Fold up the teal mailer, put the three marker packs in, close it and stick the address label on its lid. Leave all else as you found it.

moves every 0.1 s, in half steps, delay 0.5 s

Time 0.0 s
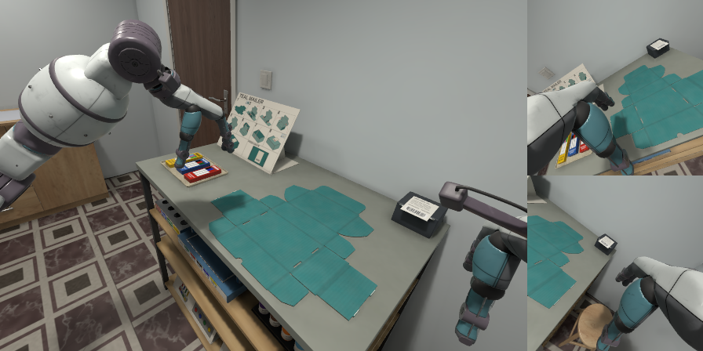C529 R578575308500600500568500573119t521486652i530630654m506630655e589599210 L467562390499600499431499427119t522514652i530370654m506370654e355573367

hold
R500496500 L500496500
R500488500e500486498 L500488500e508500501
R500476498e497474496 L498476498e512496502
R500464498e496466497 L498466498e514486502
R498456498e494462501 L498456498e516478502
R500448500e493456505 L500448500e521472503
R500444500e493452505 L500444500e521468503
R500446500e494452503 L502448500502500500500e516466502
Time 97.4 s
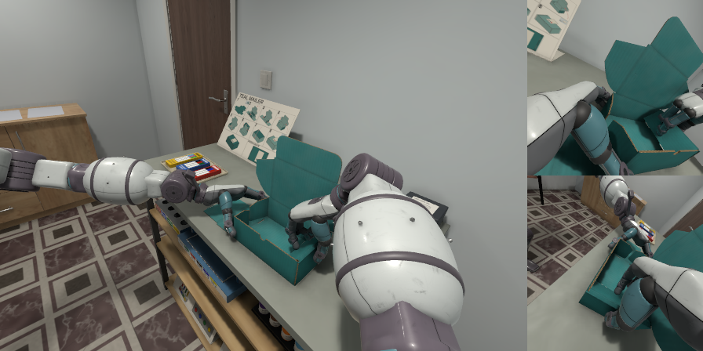C529 R531612364508599493429511570026t522526654i522592655m509554591e522567245 L499618397567544440432504427119t521528643i530359646m506361649e330588406

L500496500
L500494498
Rt499502499
hold
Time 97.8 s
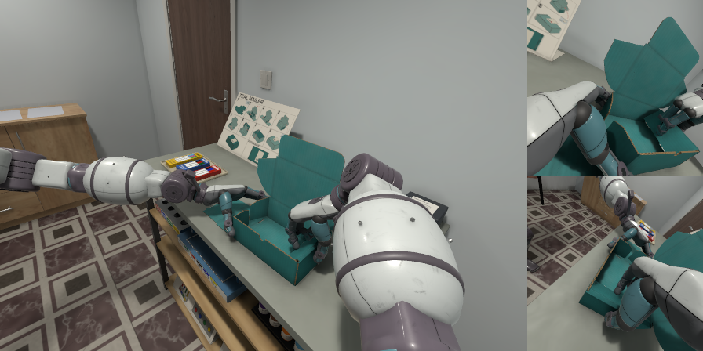C529 R531612364508599493429511570026t522526654i522592655m509554591e522567245 L498618397567544440432504427119t521529642i530356645m506360649e330588406

hold
Rt500502500
Rt500503500
R504500497t500509499i501494499
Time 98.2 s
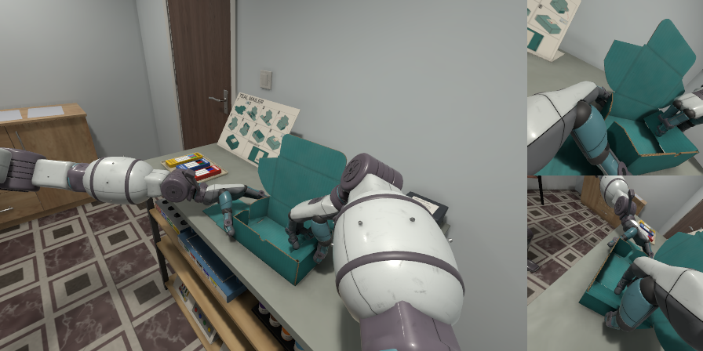C529 R531612364508599493429511570027t522526654i522592655m509554591e522567245 L498617397567544440432504427119t521530642i529357646m506360649e330588406

R507500493500498500500t501517497i502486498m500500497
R509500491t502524494i503478495m500500496
R507500493498498498500t501522494m500500496
R503500496496500497500t501521494i502486496m500500496
R500500498493500493500i501492498m500500496 Li501502501
R500500500t501516496i501493499m500500496 L502500498
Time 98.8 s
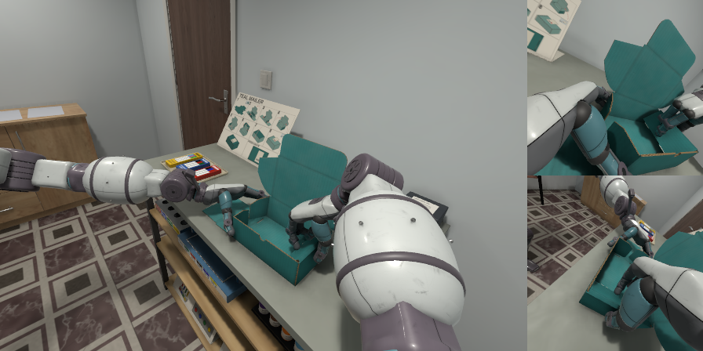C529 R532612363508599493429511569019t522531653i522587654m509554590e522567244 L498617397567544440432504427119t521530642i529357646m506360649e330588406

R502498500495500495500t501515496i501494499m500500496
Rt501515495i501492498m500500496
R502498498t501515495i502489497m500501497
Rt501516495
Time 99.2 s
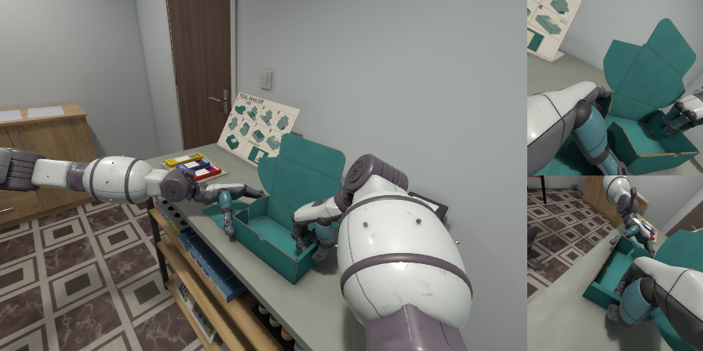C529 R533612361510599490429514569000t523544650i525571650m509555584e523566244 L498617397567544440432503427119t521530642i529356645m506360649e329588406

Ri502488497
Rt501517495
Rt502518494i502486495
Rt502519494
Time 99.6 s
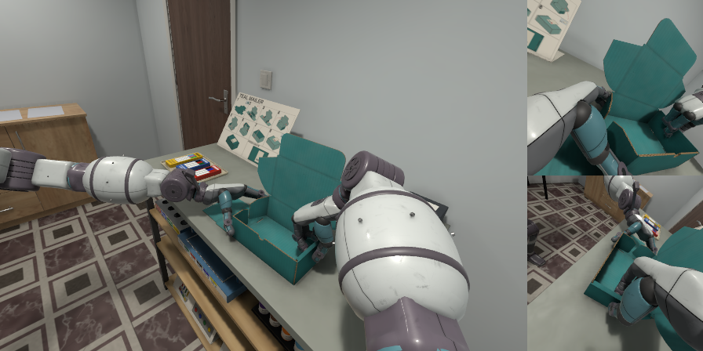C529 R534612361512598488429517569000t523546651i525571652m509555580e523566244 L498617397567544440432503427119t521530642i529356645m506360649e329588406

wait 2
R502502500507500507500
R504502497519500518500
R507504495526500527500
R509506493528500529500
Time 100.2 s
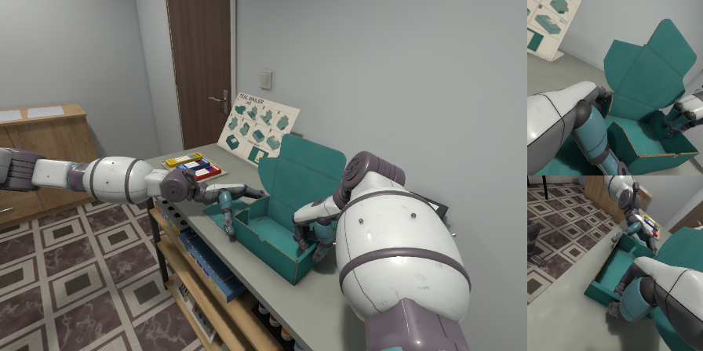C529 R534612361512598488429517569000t523547652i525571653m509556579e523566244 L498617397567544440432504427119t521530642i529356645m506360649e330588406

R509508493526500527500
R507512495523502523500
R504514497516502516500i503483494
R502518500509500509500
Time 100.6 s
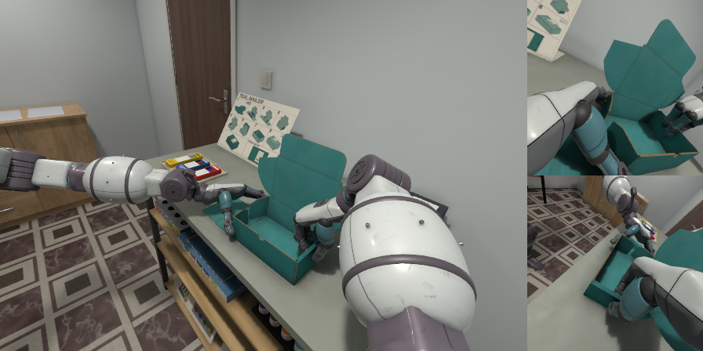C529 R534612361504600496428506569000t523547652i525571653m509556579e522569241 L498617397567544440432503427119t521530642i529356645m506360649e329588406

R500524500
R500528502e498504498
R500532502
R500534502
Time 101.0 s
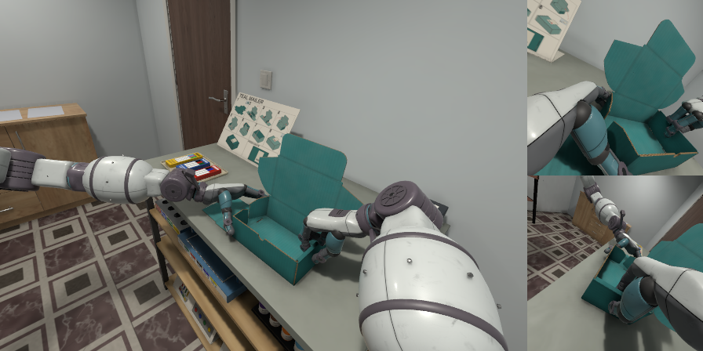C529 R535613360487598513430481569000t523549651i524573653m509556579e519575236 L498617397567544440432503427119t521530642i529356645m506360649e329588406

R500538502
R500542502
R500544502
R500546502
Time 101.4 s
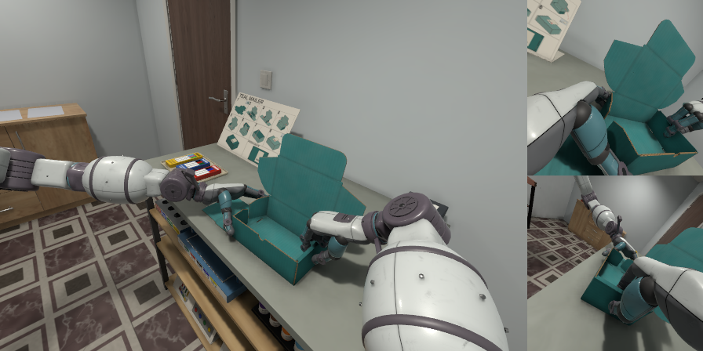C529 R535613360484597516430478568000t523550651i525573654m509556579e519575236 L498617397567544440432503427119t521530642i529356645m506360649e330588406

R500548502
Li501501500m500496498
R500540500 Lt500498501i501500499m500496497
R500534500
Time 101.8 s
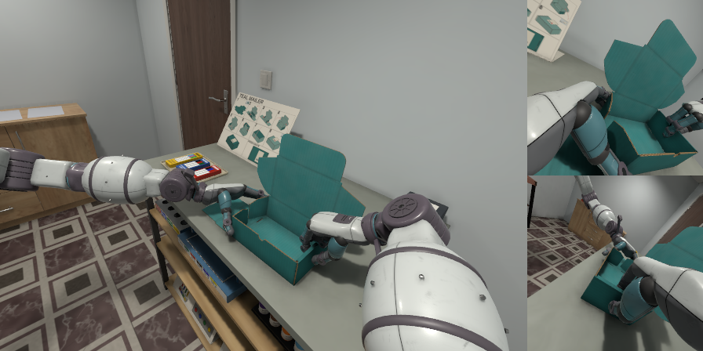C529 R535613360485597517430477567000t523550651i525573654m509557579e519575236 L498617397567544440432503427119t521530642i529356645m506360649e330588406

R500532502
hold
R504504501500500500500 L504504501
hold
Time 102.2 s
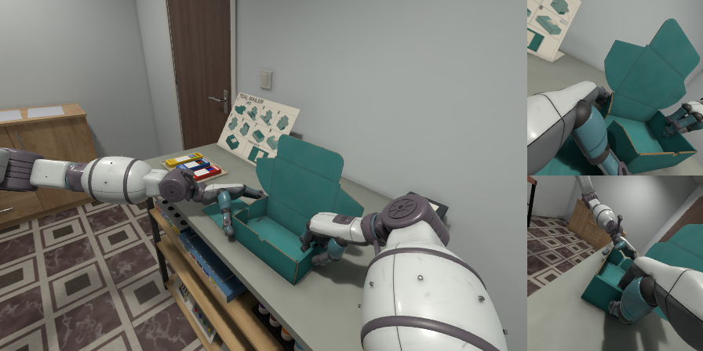C529 R535614360485597517430477567000t523549651i525573653m509557578e519575236 L498617396567544440432504427119t521530642i529356645m506357648e330588406

hold
L500498502
Lt501499500
L500502500
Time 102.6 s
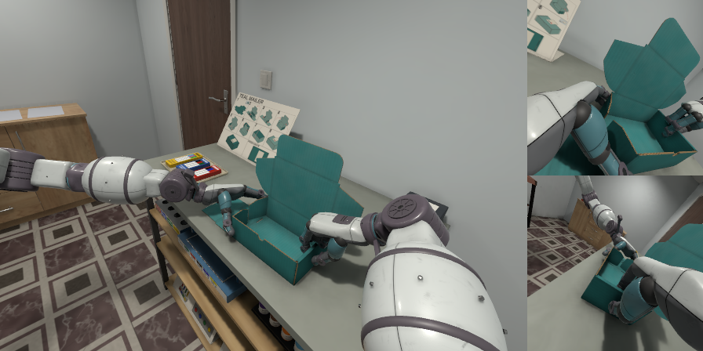C529 R535614360485597517430478567000t523549651i525573654m509557579e519576236 L498617396567544440432504427119t521528643i530356644m506356646e330588406

R498508500498500502500
R498510498
R498516498 Li500501501
R498522498498500500500 Lt500501500
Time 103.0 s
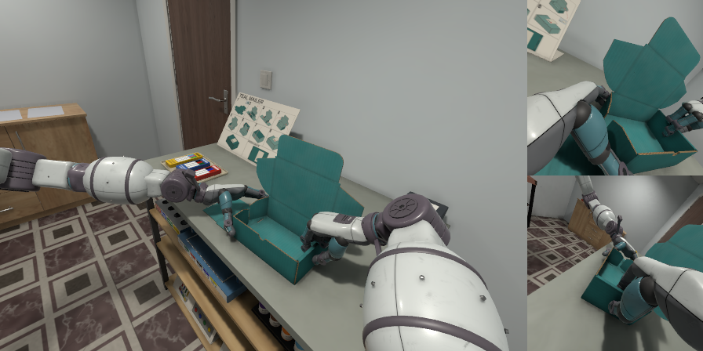C529 R535614360485597517430477567000t523549651i525573654m509556579e519576236 L498617397567544440432504427119t521528643i530356644m506356646e330588406

R498524498
R498528498
R498532498 Li500502501
R498536498
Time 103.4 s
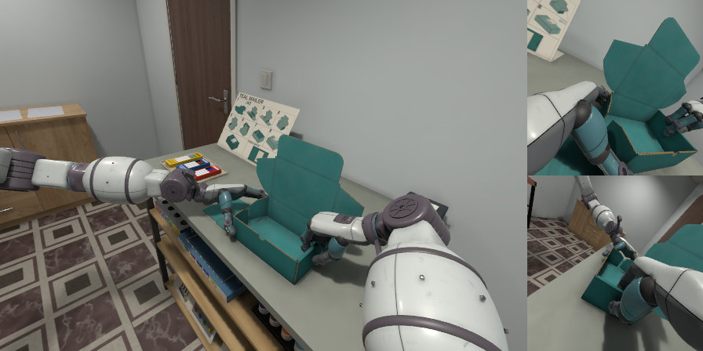C529 R535614360484597517430477568000t522549651i525573654m509556579e519576236 L498617397567544440432504427119t522527643i530356644m506356646e330588406

R498540498
R498544498
Li501503501
hold
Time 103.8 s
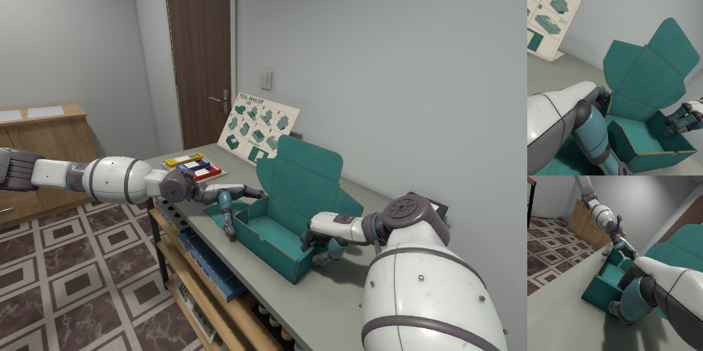C529 R535614360484597517430477568000t522549651i525573654m509556579e518576236 L498617397567544440432504427119t522528643i530355644m506356646e330588406

R498538498
R498532498
R498530498
hold
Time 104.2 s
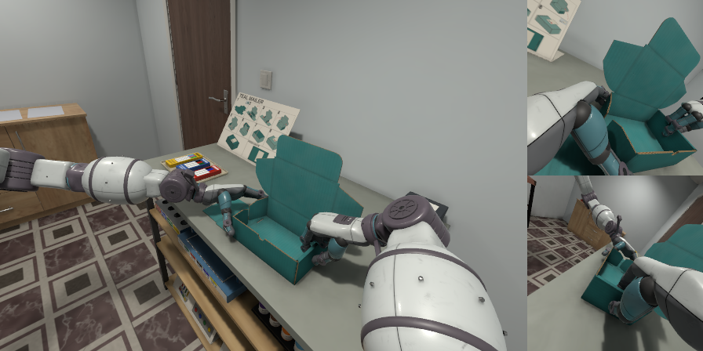C529 R535614360485597518430477567000t522549651i525573654m509557578e518576236 L498617396567544440432504427119t522528643i530355644m506356646e330588406

hold
L500502502t500503498i500498498m500497497
L497500506t500506497i500493494m500493494
L485496520t500508494i500490491m500492493
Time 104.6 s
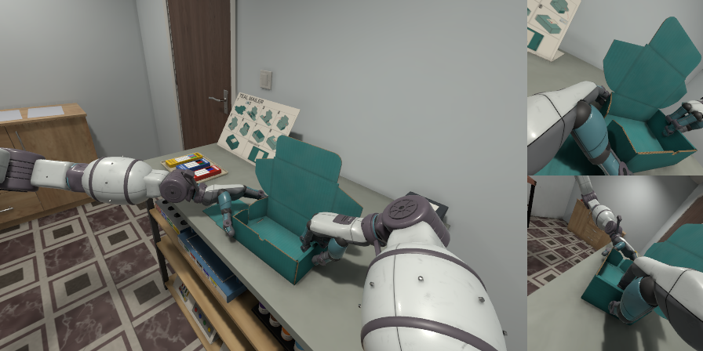C529 R535614360484597517430477568000t522549651i525573654m509557578e518576236 L498617396567544440432504427119t522528643i530356645m506356646e330588406

L468490534t500506495
L458484546503506504500i500497498m500497498e465428543
L454480549505512507500e471410552
L457474552509516509500e473426540
L456474548510518511500e472456520
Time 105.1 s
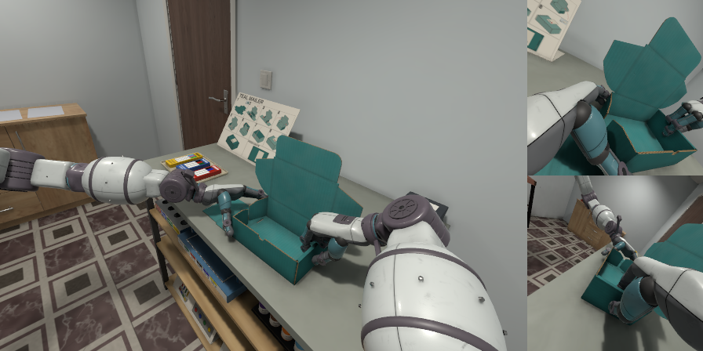C529 R535614360484597517430477568000t522549651i525573654m509557578e518576236 L497617397567544440432504427119t522533641i530352641m506351641e328587407

L463474537507518509500e479478507
L481484521505512505500e490488503
Le498496500
L504504501
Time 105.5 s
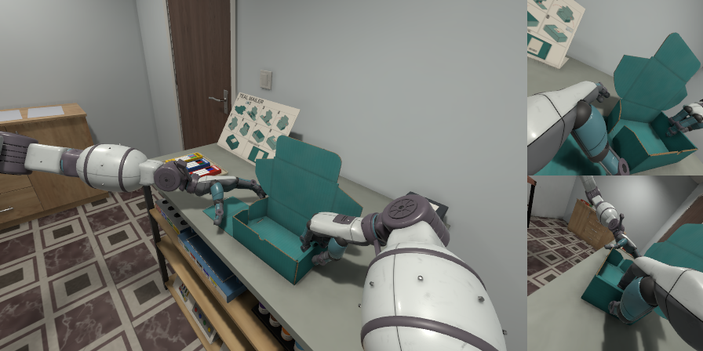C529 R535614360485597517430477568000t522549651i525573654m509556578e518576236 L488613406563547438428504430119t522538636i530347637m506347638e322572415

hold
hold
hold
hold
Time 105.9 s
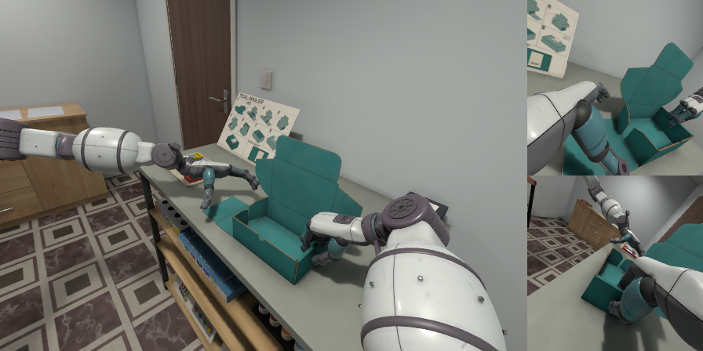C529 R535614360485597517430477568000t522549651i525573654m509556578e518576236 L481609412554553435422504438119t522538636i530347637m506347638e319569416

L506504503
hold
hold
hold
Li500500501
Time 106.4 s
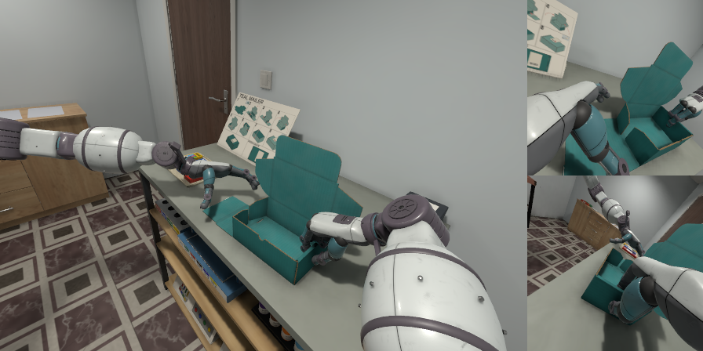C529 R535614360485597517430477568000t522549651i525573654m509556578e518576236 L481609412554553435422503438119t522538636i530347637m506347638e319569416

Lt500496504i498505505m499514504
Lt500489510i494513511m500559500
Lt498482512i493519513m501587474
Lt499481510i494520511m503574457
Lt502487506i497512505m501538458
Lt502493503i498505502m501512478
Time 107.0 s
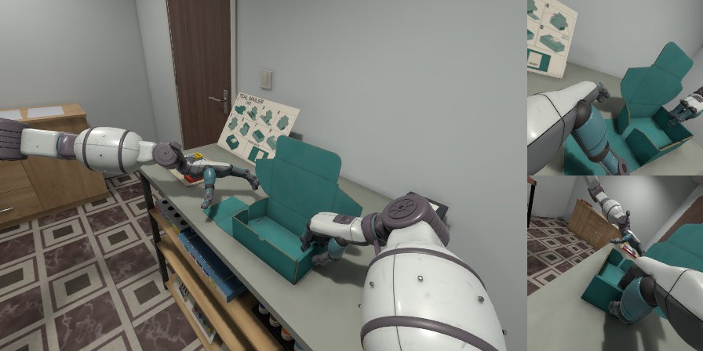C529 R535614360485597517430477568000t522549651i525573654m509556578e518576236 L482609412554553435422503438119t522538637i530347638m506347638e319569416

Lt500498501m501503491
hold
hold
L497502504508510503500t500499500i500501500
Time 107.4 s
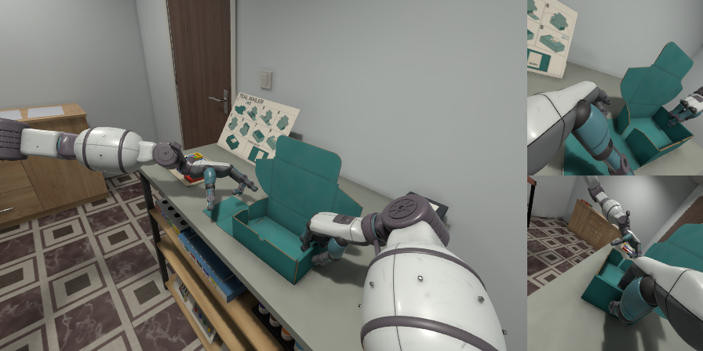C529 R535614360485597517430477568000t522549651i525573654m509556578e518576236 L482609412554553435422503438094t520518650i523368652m507439608e319569416

L493502507517522504500t500496501i500504501
L489500508523530505500t500493502i500507502
L489502508525532507500t500491501i500509501
R500530498 L489500508525534507500t500489501i500510501
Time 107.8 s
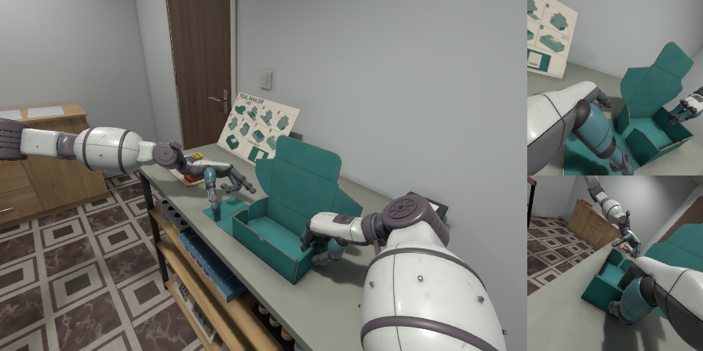C529 R535614360485597517430477568000t522549651i525573654m509556578e518576236 L482609412554553435422503438086t521514652i522370653m509445594e319569416

L491502507525534507500t500489500i500510500
L493502507525534507500t500490500i500510500
L493500509525534507500t500490500i500510500
L493502507525534507500t500490500i500510500
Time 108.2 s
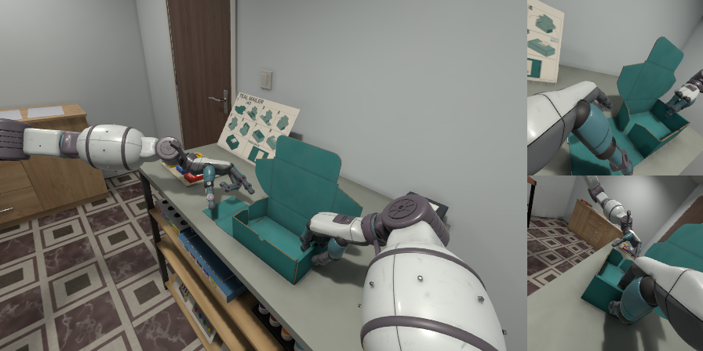C529 R535614360485597517430477568000t522549651i525573654m509556578e518576236 L479609413542562434413508452078t521509653i522376654m509445594e322569416

L495502507525534507500t500491500i500510500e534480516
L497500506525534509500t500491500i500511500
L497500508525532509500t500491500i500511500
L499502506525532507500t500491500i500505500
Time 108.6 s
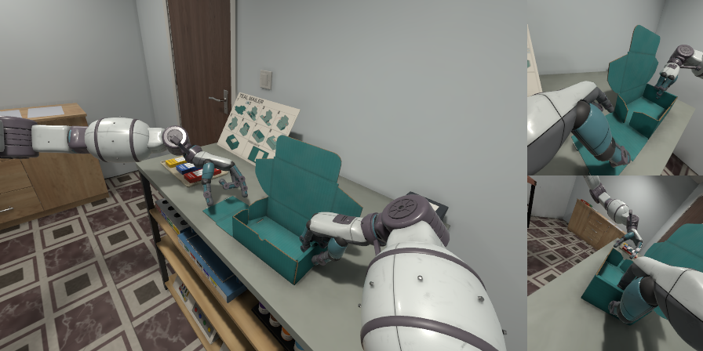C529 R535614360485597517430477567000t522549651i525573654m509556578e518576236 L476609414524576439404512476057t521495654i522390655m509445593e327568418

L499502504527534506500t500492500i500505500
L499500504525534507500t500498499i500506499m500500499
L499502506525534507500i500501500
L501504504525532505500t500499500i500500501
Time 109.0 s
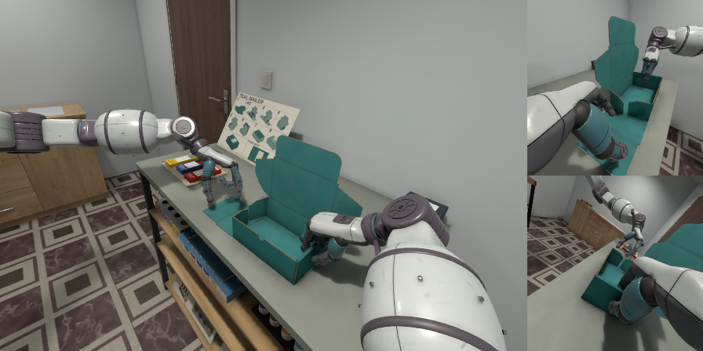C529 R535614360485597517430477568000t522549651i525573654m509556578e518576236 L473609416507586450400509502039t521483654i522403655m509445593e334564421

L501506504527532503500t500494500i500504500m500500499
L498516502528532496500t500499500i500501500m500500501
L499524504527532490500t500499500i500499500m500500501
L496534503523530491500t500501500e494500501
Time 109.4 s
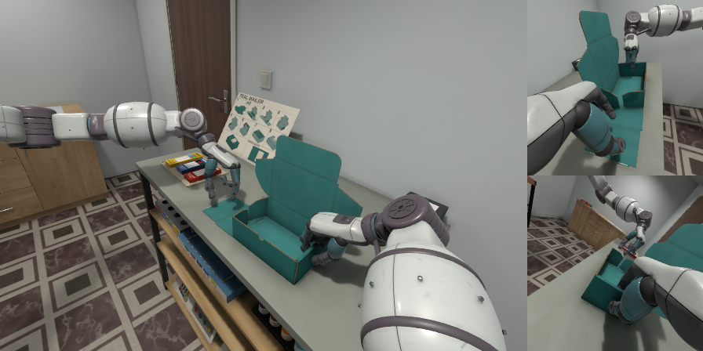C529 R535614360485597517430477567000t522549651i525573654m509556578e518576236 L471610417494594467404503526027t521476653i522411654m509445593e341561423

L497538504521526491500i500499500
L498532502515518494500
L500526502510512497500
L500524502
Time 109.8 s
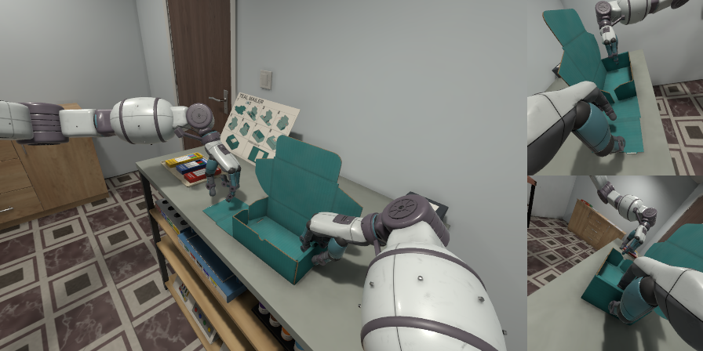C529 R535614360485597517430477567000t522549651i525573654m509556578e518576236 L470611418490599488412497548024t521474653i522412655m509446593e344560423

L501526504
L503524504502500502500
L503524504
L501526504i499499500
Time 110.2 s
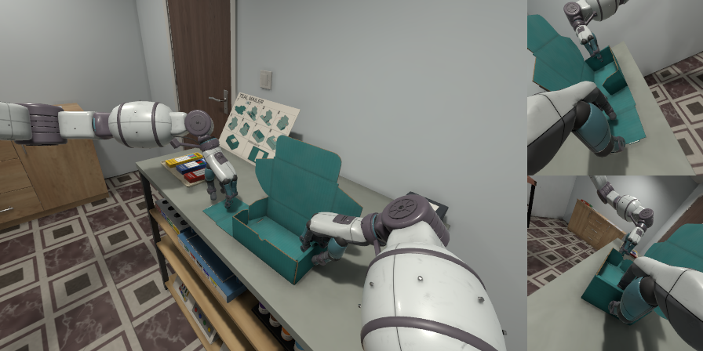C529 R535614360485597517430477567000t522549651i525573654m509556578e518576236 L470618419495600502421495561026t521474653i522410655m509445593e344561423

hold
hold
Li499497501
R498526500496500501500t501515494i502483494 Lt500498500i499499501
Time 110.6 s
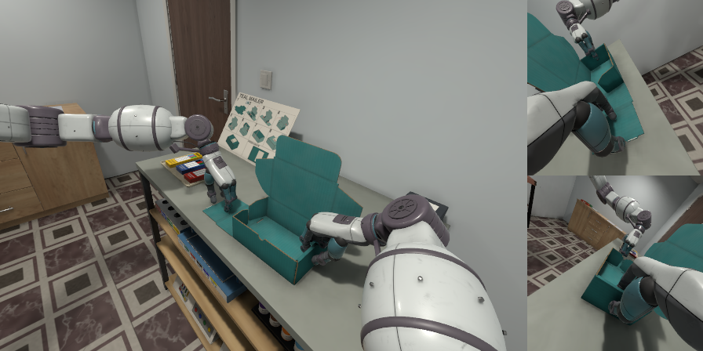C529 R535614360485597517430477568000t522549651i525573654m509556579e518576237 L470620419496600504422494563025t521474653i523411655m509445593e344562423

R495502505489500493500t501513495i502485495 L499522506i500500501m500500499
R489472511480500485500t501511496i502487496 L499522506503498506500t501493499i501505500m500500497
R483442520475500477500t501510497i502488496e527444525 L497522506t501488498i501510499m500501496
R477418527474500471500i502490497 Lt500501500i499498500m500500501
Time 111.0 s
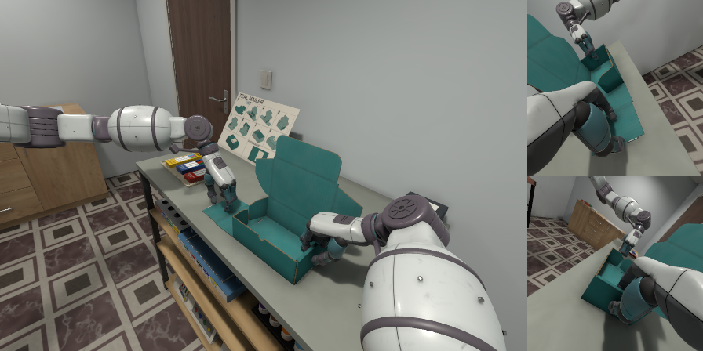C529 R535614360484597517430477568000t522549651i525573654m509556579e518576237 L470621419497600503422495563025t521474653i522411654m509445593e343562423

R470418530472500469500 Li499497501
R464424535470500470500t501510497i501491497 Li499496501
R459430542468500470500 Li499497501
R456436548468498470500
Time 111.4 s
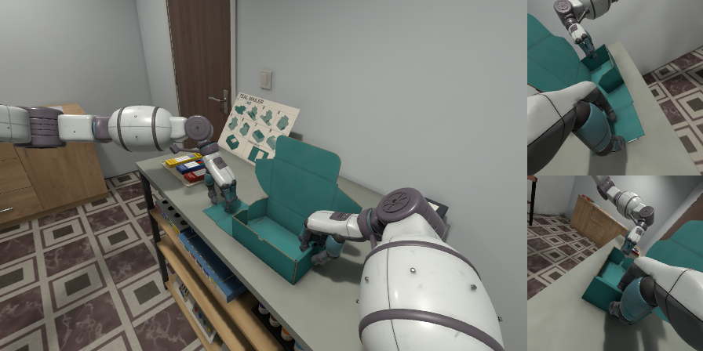C529 R534611361491599508429488569000t522548651i524573654m509556579e522571239 L470621419496600503422495563019t522469653i523414654m509445591e343562423

R451442553470498470500i501492497
R447446556470500470500t501511496 Li499497501
R443452558470500470500t501511496i501493498e483434613
R438458563468500470500i500496499e477420616 Li499496501
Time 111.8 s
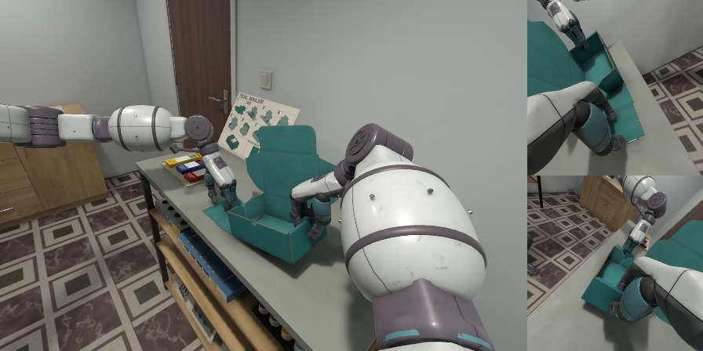C529 R529593365513598488430518569000t522547652i524572654m509556579e526557252 L470621419496600503422495562022t521472653i522412654m509446593e343562423

R434466567467498468500t502516495i500498499e469402617
R438470565469498468500i501494498e461392616
R441476560472500471500e452394607 Li499496501
R454486549479500479500i501492498e453406589
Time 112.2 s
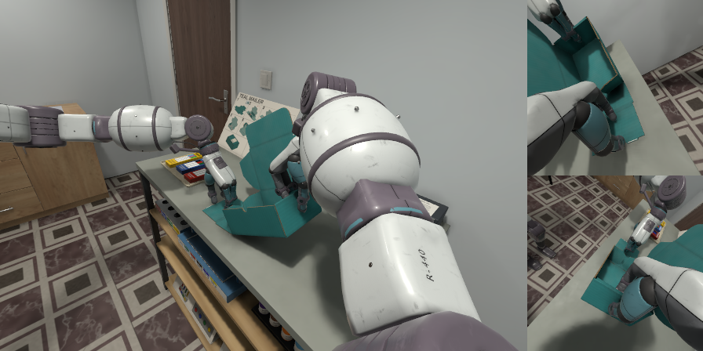C529 R520580374534588468437547562000t521544653i525570653m509556579e525544273 L470620419496600503422495563022t521472653i522413654m509446593e343562423

R490498515495500495500e489438522 L499522504
R527514478512500513500e534486449
R556524450524500527500e561526399
R563534443529500533500e563546381
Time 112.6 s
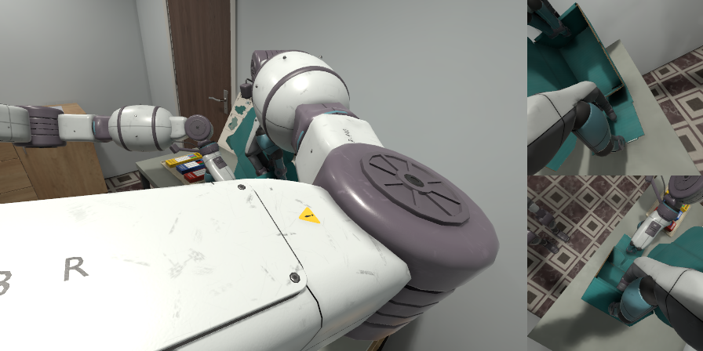C529 R508572385553569451450572549000t521547652i524572653m509556579e517523296 L469620420496600503422495563023t521472653i522412655m509445593e343562423

R562538447529500533500
R556542452528500531500e541568382 L499518506503500504500
R552548455528500531500e531574387 L499502510500504502500
R552554455528500531500 L500478514498508498500
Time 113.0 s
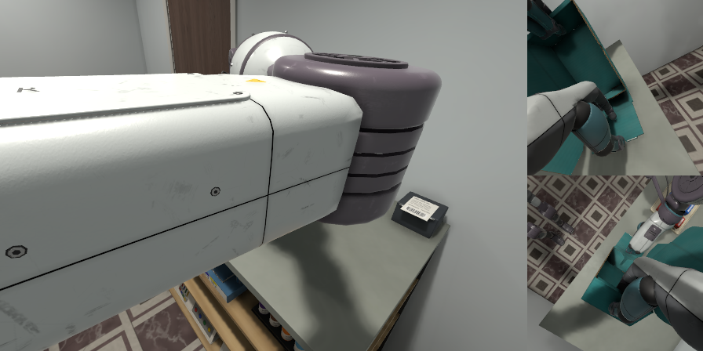C529 R507571386554568450452573548000t521547652i524572654m509556579e520518292 L469620420497600503422496563024t521472653i522410655m509445593e343562423

R552560455528500531500 L494450519493508491500
R547560455528502529500 L481428527488504487500i500502499
R539564459528502529500 L459428538486500484500
R535568463528500529500 L442440550483500480500e434482501
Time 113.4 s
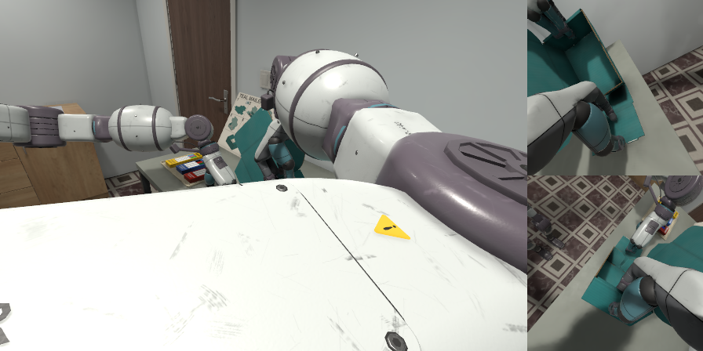C529 R518579375537587466438550560000t521547652i524572654m509556579e529530267 L469620420496600503423495563023t521472653i522411655m509445593e343562423

R532572467526500529500 L428484564479500477500i500501500e426498492
R531572474526500527500 L430532568477500477500e435520482
R525568478524500525500 L453570545477500479500e463540479
R522562481521500521500 L484576516481500482500
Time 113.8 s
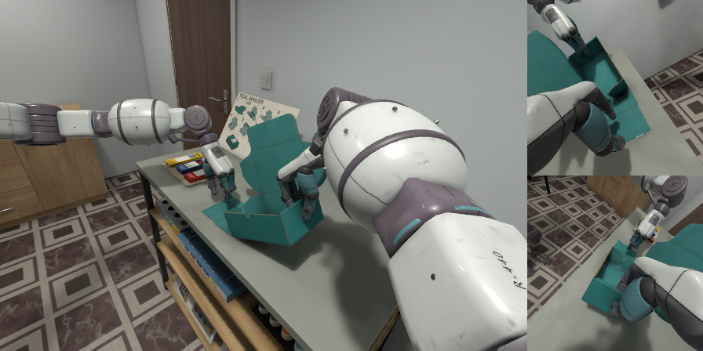C529 R527591367517597485430523568000t521547652i524572654m509556579e531543247 L468610424503600497425504566024t521472653i522410655m509445593e338559424

R515554488517500518500 L500550500
R509550489514500514500 L502522498
R503530496509500509500t503513496
hold
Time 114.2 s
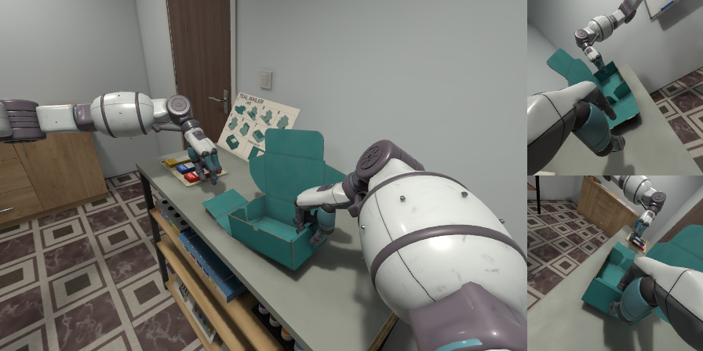C529 R533605362497600504428495570000t521547652i524572654m509556579e528556236 L455608436520597483428526564023t521472653i522411655m509445593e325562421

hold
hold
Rt502510497i502489497
hold
